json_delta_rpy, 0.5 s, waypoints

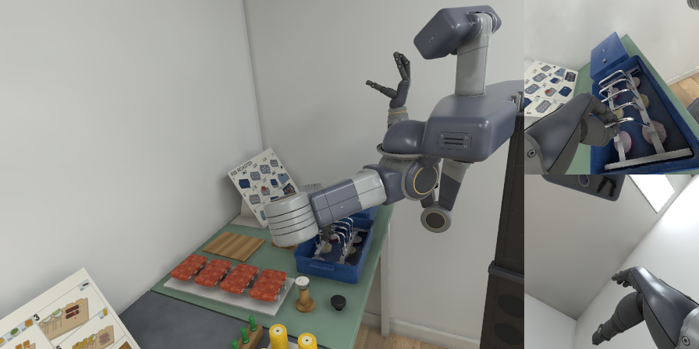R 334 -154 630, 66 14 74, -69 -27 67, 96, tips 15 -12 123, 21 106 124, 4 106 125, -13 107 122, -28 104 102. L 383 145 120, 0 0 -100, -52 85 0, 0, tips 15 -41 124, 24 -50 125, 6 -49 125, -10 -40 64, -21 -39 57. Base. Camera -214 872 694, 73 -60 -33, -66 -74 -13

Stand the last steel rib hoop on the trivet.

{"right": {"position": {"x": -0.1, "y": 0.1, "z": 0.0}, "rotation": {"roll": 0.0, "pitch": 0.1, "yaw": 0.0}, "thumb": {"thumb_x": 0.0, "thumb_y": 0.1, "thumb_z": 0.0}, "index": {"index_x": 0.0, "index_y": -0.1, "index_z": 0.0}, "ring": {"ring_x": 0.0, "ring_y": -0.1, "ring_z": 0.0}}, "left": {"position": {"x": -1.1, "y": -4.1, "z": 3.6}, "thumb": {"thumb_x": 0.0, "thumb_y": -2.4, "thumb_z": -0.7}, "index": {"index_x": -0.3, "index_y": 1.8, "index_z": -0.9}, "middle": {"middle_x": 0.0, "middle_y": 0.7, "middle_z": -0.9}, "ring": {"ring_x": 0.1, "ring_y": -1.0, "ring_z": -3.7}, "little": {"little_x": 0.4, "little_y": -1.3, "little_z": -2.8}}, "base": {"forward": -0.1, "left": 0.1, "turn_left": 0.0}}
